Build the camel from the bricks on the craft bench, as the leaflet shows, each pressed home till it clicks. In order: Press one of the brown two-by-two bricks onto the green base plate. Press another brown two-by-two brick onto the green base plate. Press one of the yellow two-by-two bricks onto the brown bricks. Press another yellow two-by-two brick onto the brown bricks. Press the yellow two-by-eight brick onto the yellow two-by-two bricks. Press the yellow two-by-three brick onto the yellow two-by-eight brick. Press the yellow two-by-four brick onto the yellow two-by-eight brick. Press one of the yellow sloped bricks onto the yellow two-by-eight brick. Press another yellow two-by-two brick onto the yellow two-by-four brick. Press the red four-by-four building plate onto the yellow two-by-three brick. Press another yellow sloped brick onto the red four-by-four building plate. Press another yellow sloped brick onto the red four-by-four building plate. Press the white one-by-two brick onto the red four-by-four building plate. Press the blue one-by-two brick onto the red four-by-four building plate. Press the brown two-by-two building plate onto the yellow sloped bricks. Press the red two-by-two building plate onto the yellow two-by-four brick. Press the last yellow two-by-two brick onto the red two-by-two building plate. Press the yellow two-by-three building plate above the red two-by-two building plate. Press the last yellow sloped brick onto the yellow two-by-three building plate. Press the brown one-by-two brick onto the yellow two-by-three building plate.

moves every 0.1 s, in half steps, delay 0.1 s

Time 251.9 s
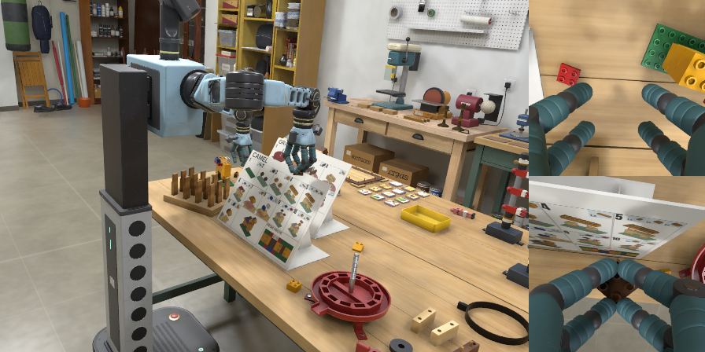C519 R535605582500600499568499427000t520493630i519508630m481507629r481492630e494541519 L486648724502600502440500580038t518527631i519473631m481473631r481527631e412573736

R563498676501538498500e645602642 L538520477499606502500e553500479
R567510675501534498500 L539524474499606502500
R565518669501528498500 L541528474500604502500
R557532651501518498500 L539538474500594502500
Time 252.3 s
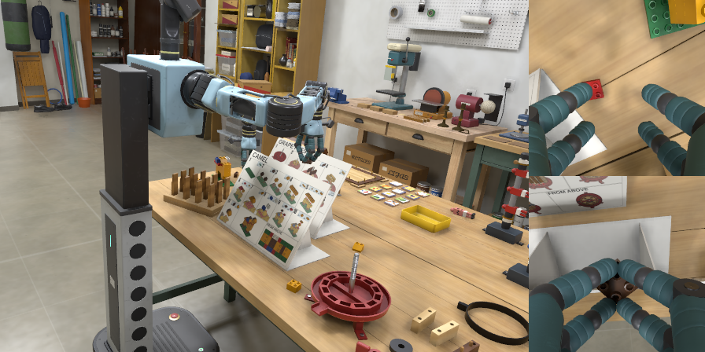C519 R545604610499600500551500414000t520493630i519508630m481507629r481492630e518558539 L493652720501600500495500600038t518527631i519473631m481473631r481527631e420574733

R546542625 L535550475502580501500
R531544585501504496500 L524552482502554500500
R516540548 L515548486502530500500
R505526521 L504532493
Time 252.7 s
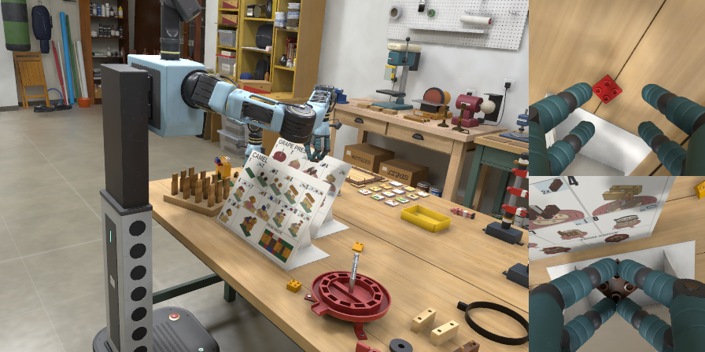C519 R554610632499600500544500410000t520493630i519508630m481507629r481492630e528566560 L499659716499600500540501591038t518527631i519473631m481473631r481527631e428577727

hold
hold
hold
hold
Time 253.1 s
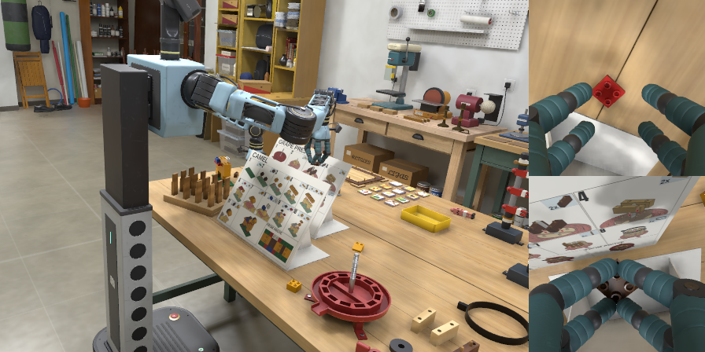C519 R555613634500600500544500410000t520493630i519508630m481507629r481492630e528567563 L500663715499600500545500589038t518527631i519473631m481473631r481527631e429579725

hold
L497516495t501503500i500497500m500497500r500504500
R498498499 L497532488
L497550486500498498500i500497500m500497500
L498556490
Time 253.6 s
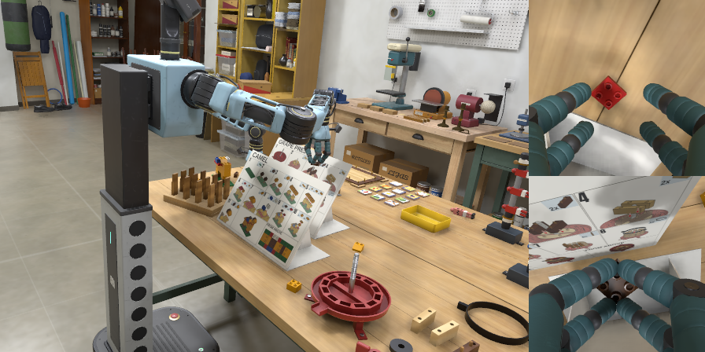C519 R555613634501600500544500410000t520493630i519508630m481507629r481492630e528567563 L500665714499600500545500589042t519529631i519471631m481471631r481529631e430580724

L496552493
L497544497
L496534499500500500500
L498524499
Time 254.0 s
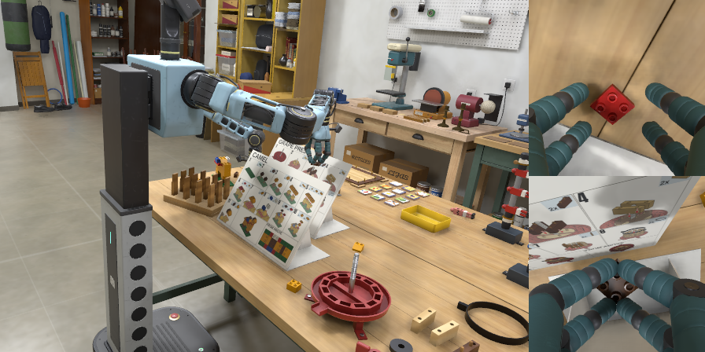C519 R555613634501600500544500410000t520493630i519508630m481507629r481492630e528567563 L500674713500600500544500590044t519530631i519470631m481470631r481530631e431584720

L498514500
L498508500
hold
hold
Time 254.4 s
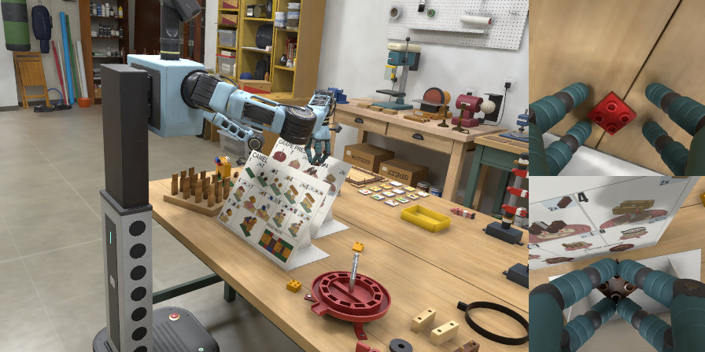C519 R555613634501600500544500410000t520493630i519508630m481507629r481492630e528567563 L500677713500600500544500590044t519530631i519470631m481470631r481530631e432586719

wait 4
L496500501
hold
hold
L494500501t500495500i500505500m500505500r500495500
L492500502
L488500503t500495500i500505500r500495500
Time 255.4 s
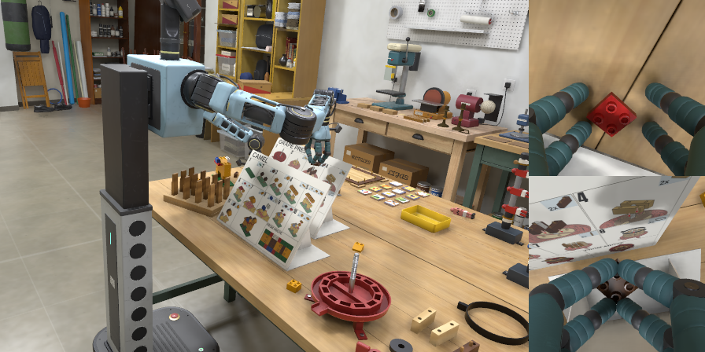C519 R555613634501600500544500410000t520493630i519508630m481507629r481492630e528567563 L500677713500600500544500590043t519529631i519470631m481470631r481530631e432586719

L488500503t500495500i500505500m500505500r500494500
L486500503t500495500i500505500m500505500r500494500
L485500506t500497499i500504499m500503499r500496499
L485500506t500492498i500512497m500512497r500488497
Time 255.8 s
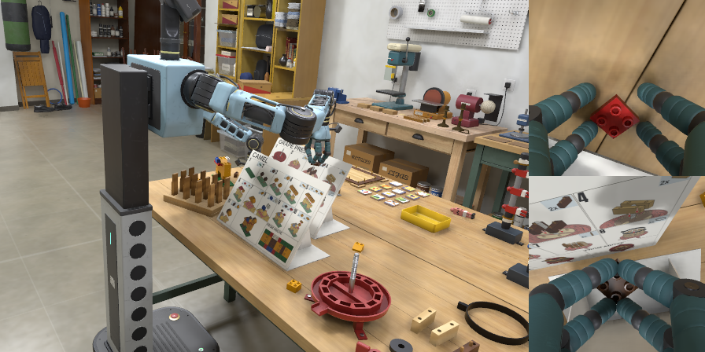C519 R555613634501600500544500410000t520493630i519508630m481507629r481492630e528567563 L498677714500600500544500590030t519523631i519476631m481476631r481524631e431586720

L487500505t500487495i500519493m500519493r500481493
Lt500488496i500518494r500482494e501494504
L496498501t500505502i500493502m500494502r500506502
Lm500487505r500513505
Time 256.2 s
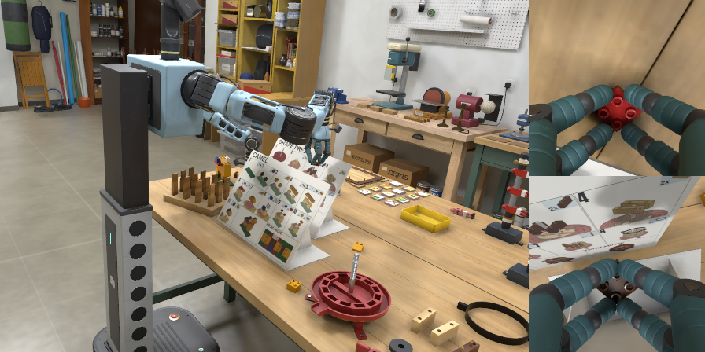C519 R555613634501600500544500410000t520493630i519508630m481507629r481492630e528567563 L497678715500600500544500590003t519511627i519492627m481491626r481509627e429586721

L500498498t500511504i500485505m500485505r500515505
Lt500504501i500493502m500493502r500507502
Li500498501m500498501
L496500501500502500500t500495500i500505500m500505500r500495500
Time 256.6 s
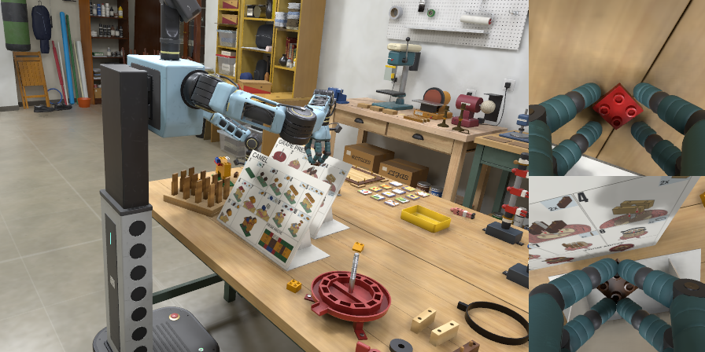C519 R555613634501600500544500410000t520493630i519508630m481507629r481492630e528567563 L497677715500600500544500590026t519521631i519479631m481479631r481521631e430585721

L496502501500508500500
L497502503500512500500t500495500i500506500m500505500
L496502501500512500500t500495500i500505500m500505500r500494500
Lt500495500i500505500m500505500
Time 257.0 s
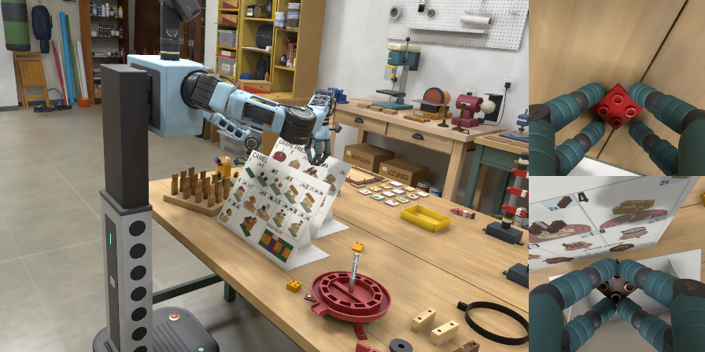C519 R555613634501600500544500410000t520493630i519508630m481507629r481492630e528567563 L497677715500600500547500588017t519517631i519483631m481483631r481518631e430585721

Lt500495500i500505500m500505500r500494500
Lt500495500i500505500m500505500r500494500
Li500505500m500505500r500494500
Lt500498499i500503499m500502499r500497499
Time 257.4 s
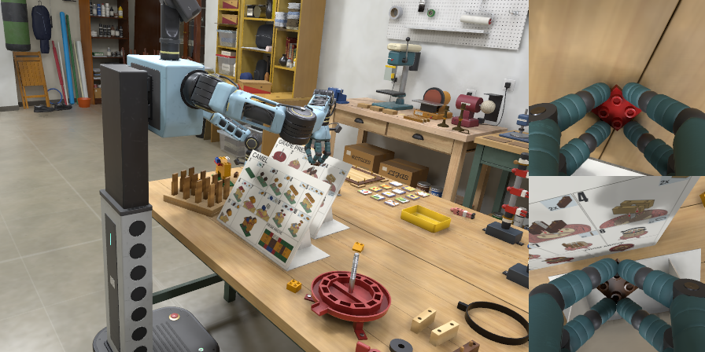C519 R555613634501600500544500410000t520493630i519508630m481507629r481492630e528567563 L497677715500600500550500587007t519511632i519488632m481488631r481513632e430585721

Lt500494497i500509496m500509496r500491496
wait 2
L496502501
L496496501i500507498m500506498
L496482499t499496498i500508497m500507497r500492497
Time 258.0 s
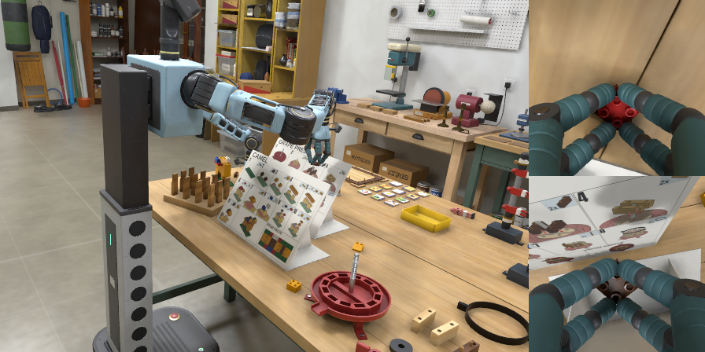C519 R555613634501600500544500410000t520493630i519508630m481507629r481492630e528567563 L497677715500600500550500587001t519508630i519491630m481492630r481510630e430585721

L496452499t499495498i500508496m500508496r500491496
L496416493t499494498i500509496m500509496r500490496
L495380479t499493497i500511495m500511495r500489495
L493358463i500512494r500488494
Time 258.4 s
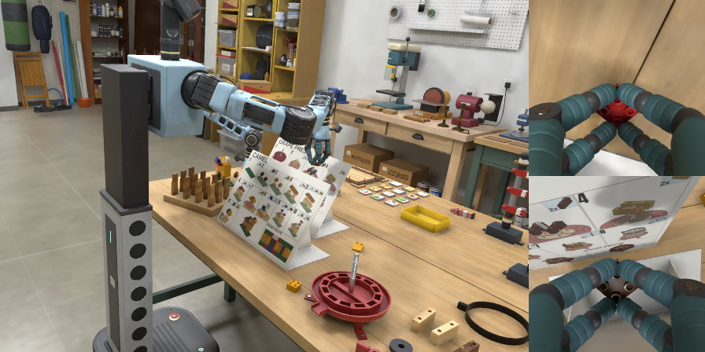C519 R555614634501600500544500410000t520493630i519508630m481507629r481492630e528567563 L497671715500600500550500587000t519508630i519492630m481492630r481509630e428582724

L490346449t499492496i500513493m500513494r500486493e488434536
L489342439t499491496i500514493m500514493r500485493e496432528
L488344431t499490495i500516492m500515492r500484492e503434520
L487348427t499489495i500517491m500517491r500483491
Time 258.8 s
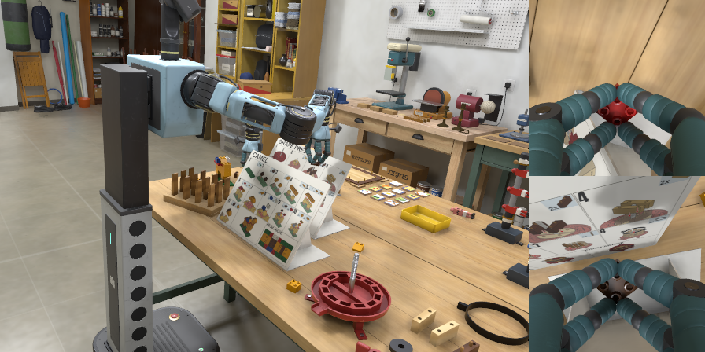C519 R555613634501600500544500410000t520493630i519508630m481507629r481492630e528567563 L496648708501600500550499587000t519507630i519492630m481492630r481509630e425572731

L487358421
L487382421
L489430427
L489480439
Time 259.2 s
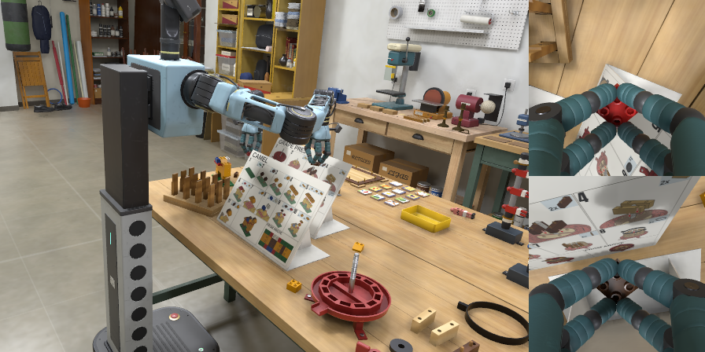C519 R555613634501600500544500410000t520493630i519508630m481507629r481492630e528567563 L494625696501600500550499587000t519507630i519492630m481492630r481508630e427563732

L493516461
L495528479
L496522493
L495512497
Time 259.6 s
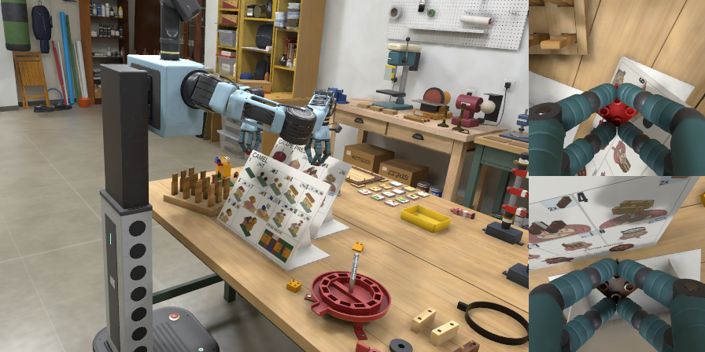C519 R555614634501600500544500410000t520493630i519508630m481507629r481492630e528567563 L494624688500600500550500587000t519507630i519492630m481492630r481508630e430564730

hold
hold
hold
B498499502
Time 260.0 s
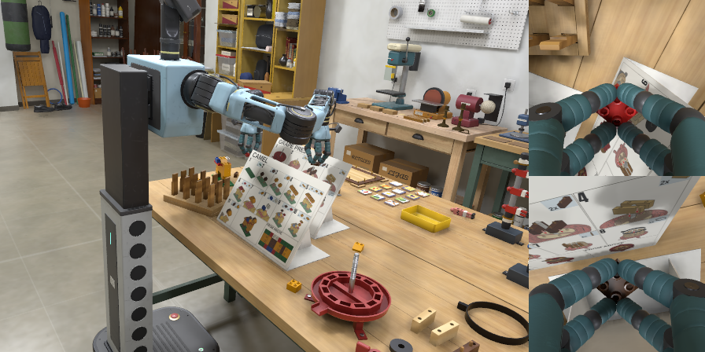C519 R555613634501600500544500410000t520493630i519508630m481507629r481492630e528567563 L493626688500600500550500587000t519507630i519492630m481492630r481508630e430565730

B490496514
B478491532
B466486548
B460483556
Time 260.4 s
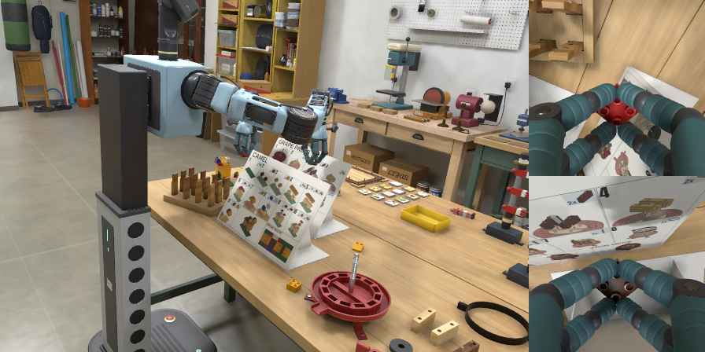C519 R551614638500600500549500413000t520493630i519508630m481507629r481492630e528567564 L486626688499600500545501590000t519507630i519492630m481492630r481508630e422565727

B460483556
B466486547
B478491530
B493497513
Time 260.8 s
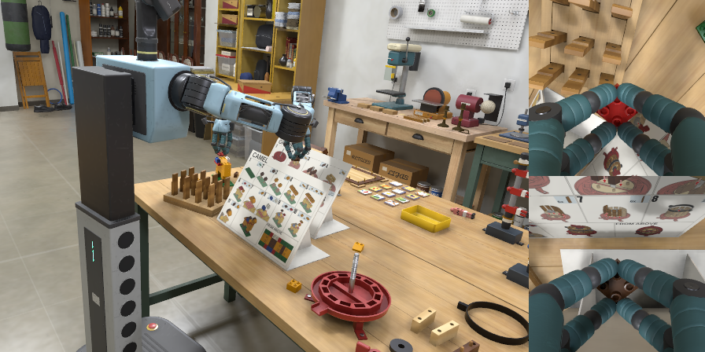C519 R536613642501600501562500422000t520493630i519508630m481507629r481492630e526567567 L464625681500600500530499595000t519507630i519492630m481492630r481508630e396565711

B503502511
B509507522
B513511538
B516514551
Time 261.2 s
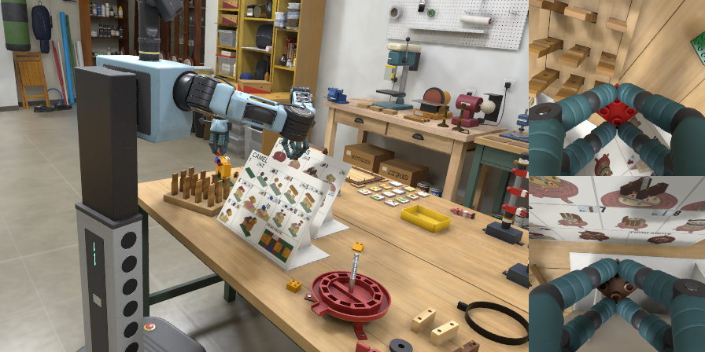C519 R535614652500600500566500425000t520493630i519508630m481507629r481492630e527567574 L461626687499600500525500597000t519507630i519492630m481492630r481508630e389565710

B518517561
B520519568
B522520573
B522520574
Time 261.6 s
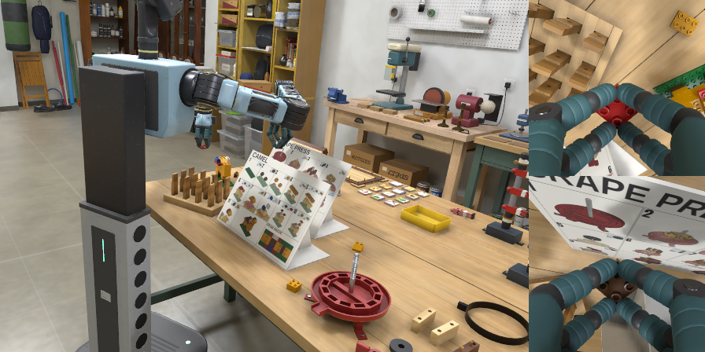C519 R520613687501600500579500439000t520493630i519508630m481507629r481492630e528567606 L441626707500600500507500600000t519507630i519492630m481492630r481508630e369565717

B521520571
B519518564
B517515555
B513512544
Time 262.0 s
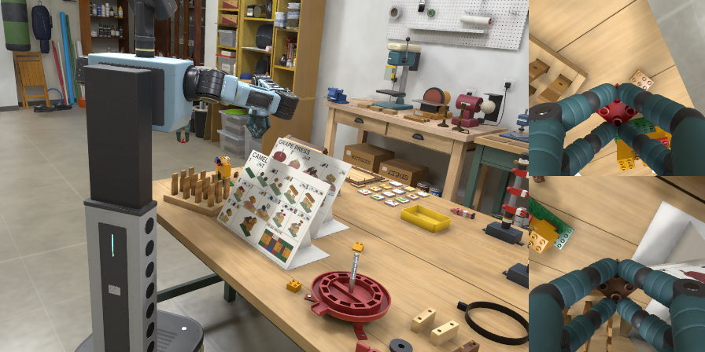C519 R498614721501600500590499456000t520493630i519508630m481507629r481492630e522567644 L416626725500600500486500599000t519507630i519492630m481492630r481508630e343565719

B509509531
B505504516
hold
hold
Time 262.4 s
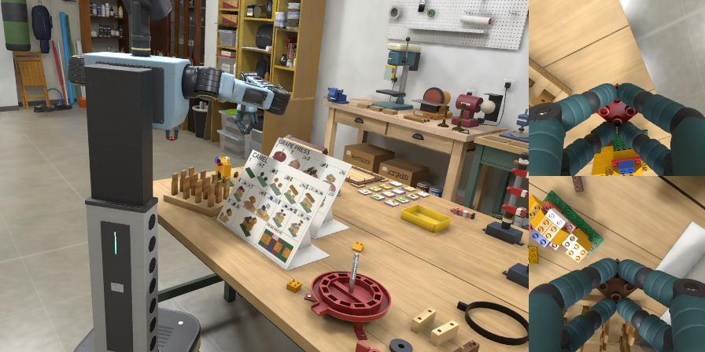C519 R487613733501600500593499463000t520493630i519508630m481507629r481492630e516567661 L405626730500600500478500598000t519507630i519492630m481492630r481508630e330565718

hold
hold
hold
hold
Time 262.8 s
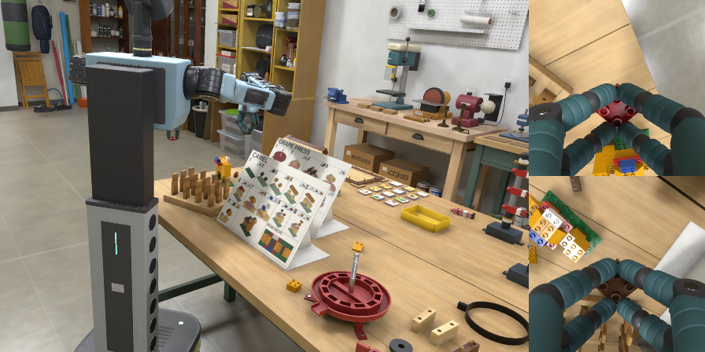C519 R488614732500600501593500463000t520493630i519508630m481507629r481492630e516567661 L407626730500600500479500598000t519507630i519492630m481492630r481508630e331565718

hold
hold
hold
R496490499
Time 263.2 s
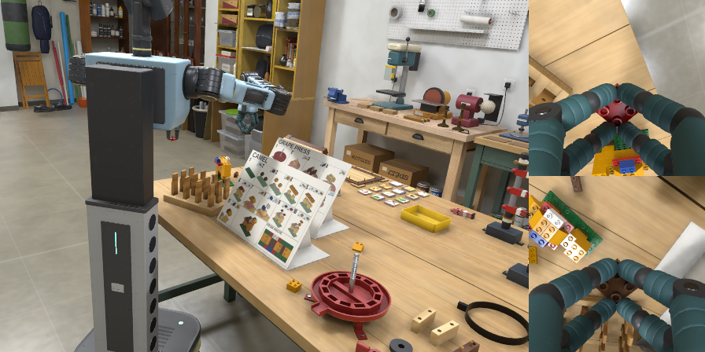C519 R488613732500600501593500463000t520493630i519508630m481507629r481492630e516567661 L406626730500600500479500598000t519507630i519492630m481492630r481508630e331565718

R489484505
R471488517
R449504529
R428540544
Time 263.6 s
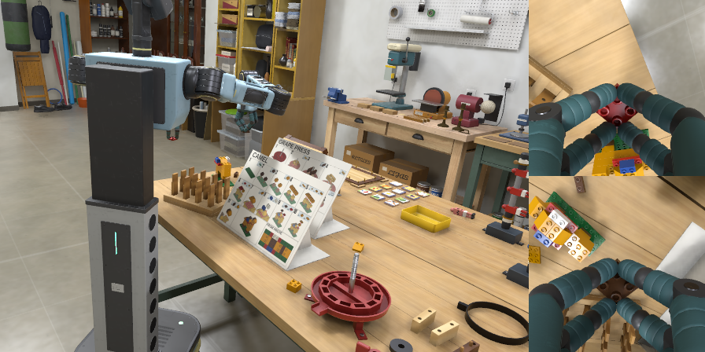C519 R486612734500600500593500463000t520493630i519508630m481507629r481492630e515567662 L406626730500600500479500598000t519507630i519492630m481492630r481508630e331565718

R412574554
R405602558
R405616558
R415616549
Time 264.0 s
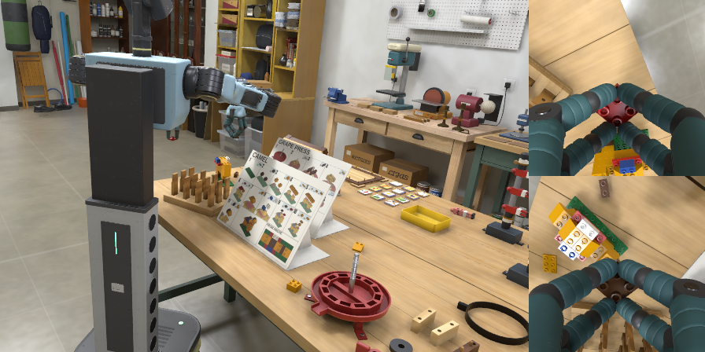C519 R473624743500600499593499463000t520493630i519508630m481507629r481492630e507572672 L406626730500600500479500598000t519507630i519492630m481492630r481508630e331565718

R433610537
R456588523502500501500e451528526
R476568510
R489540505
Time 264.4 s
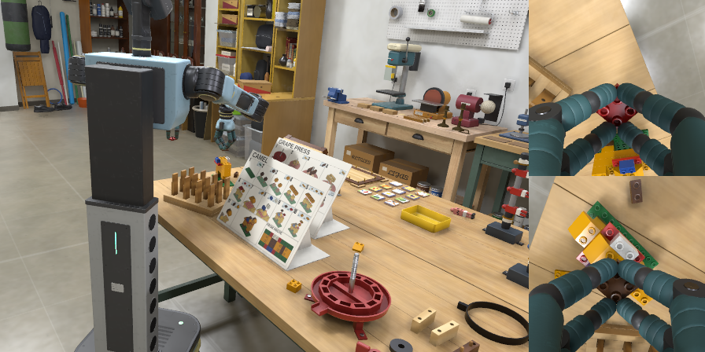C519 R463640749500600499593500463000t520493630i519508630m481507629r481492630e496579679 L406626730500600500479500598000t519507630i519492630m481492630r481508630e331565718

hold
hold
hold
R499500496
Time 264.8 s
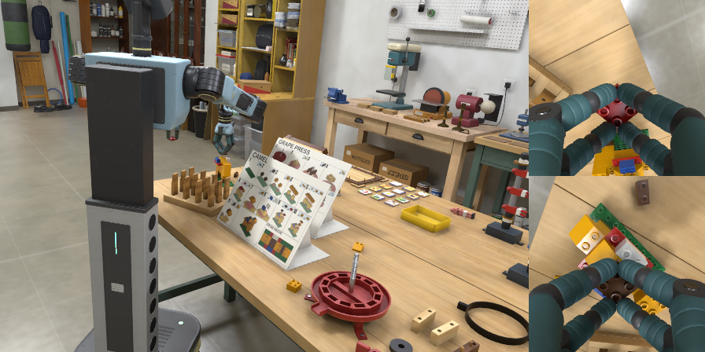C519 R462644749500600500593500463000t520493630i519508630m481507629r481492630e494580680 L406626730500600500479500598000t519507630i519492630m481492630r481508630e331565718

hold
R499502496500496500500
R497508495500492500500
R495512495500490498500
R495516495
R497514497500496500500
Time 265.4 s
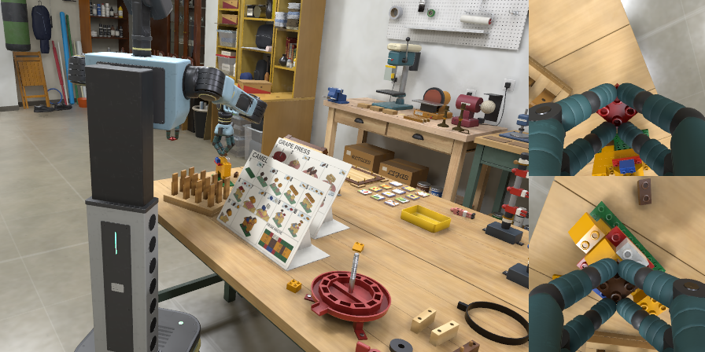C519 R462645749500600500594500466000t520493630i519508630m481507629r481492630e494581680 L406626730500600500479500598000t519507630i519492630m481492630r481508630e331565718

R499512496
R500510498
R500508498
R500508498
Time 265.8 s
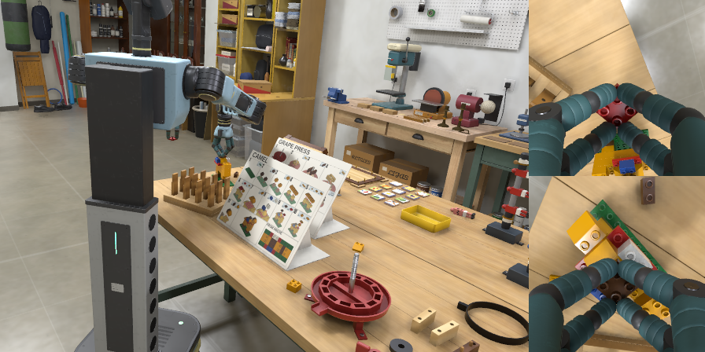C519 R461648749500600500595500468000t520493630i519508630m481507629r481492630e493582680 L406626730500600500479500598000t519507630i519492630m481492630r481508630e331565718

R500508498
R500512498
R500518498
R500520498
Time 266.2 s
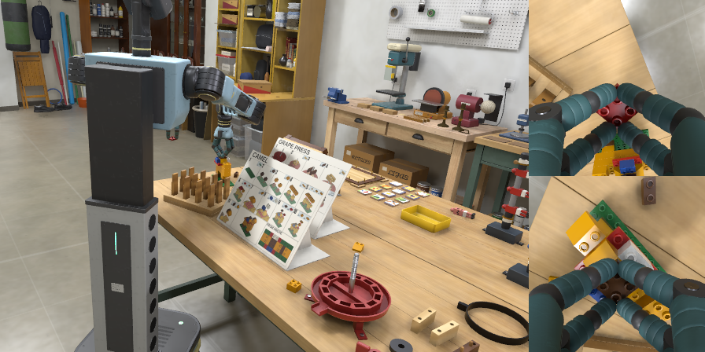C519 R461649749500600500595500468000t520493629i519508630m481507629r481492630e493582680 L406626730500600500479500598000t519507630i519492630m481492630r481508630e331565718

hold
hold
hold
R500508498
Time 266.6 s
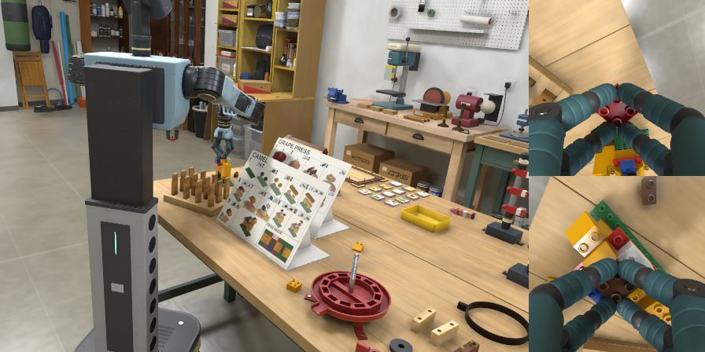C519 R461649749500600500595500468000t520493629i519508630m481507629r481492630e492582680 L406626730500600500479500598000t519507630i519492630m481492630r481508630e331565718

R500502498t499502498i500492495m500493496r500508495
R500500498t499487501i500509500m500510500r500491500
R500498498t499477502i500521502m500522502r500479502
R499494496t499477502i500524502m500525502r500477502
R499492496i500524502m500517502r500477502
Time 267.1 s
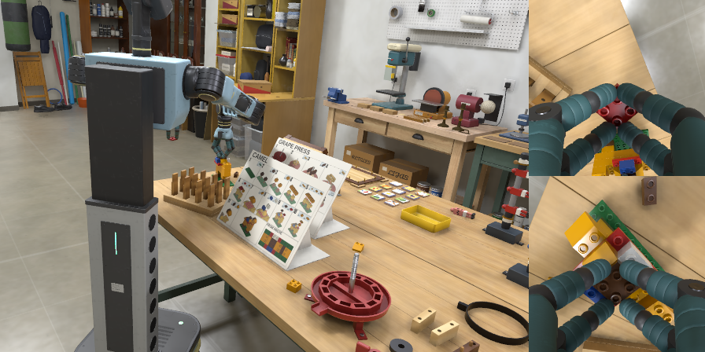C519 R461649749500600500595500468013t519483630i519513629m481514630r481487629e493582680 L406626730500600500479500598000t519507630i519492630m481492630r481508630e331565718

R499488496t500495500i500513500m500508500
R501482496t500499500i500503500r500495500
R506460490i500498500r500501500
R516436482r500503500
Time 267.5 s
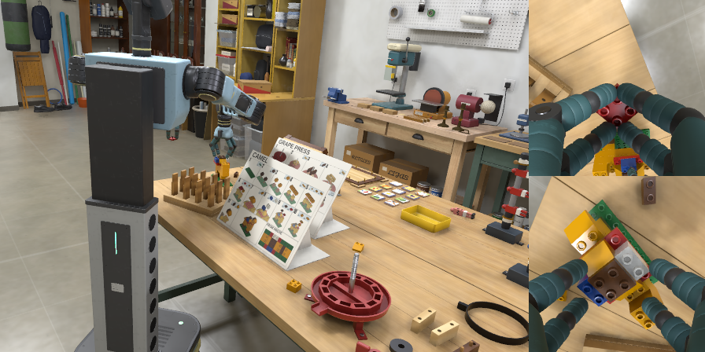C519 R461648749500600500595500468048t519469631i519534631m481530631r481466631e493582680 L406626730500600500479500598000t519507630i519492630m481492630r481508630e331565718

R538414460500506500500i500498500r500503500
R563404436500514500500e578462448
R584404414498522500500
R598404401498528500500
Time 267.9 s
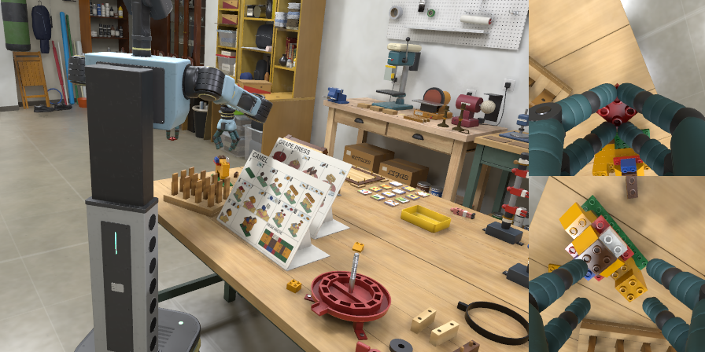C519 R466636744500600501594500465045t519469631i519531631m481530631r481469631e501578675 L406626730500600500479500598000t519507630i519492630m481492630r481508630e331565718

R602406395498534500500
R604406393498538500500
R602408393498540499500
R602408393498540499500
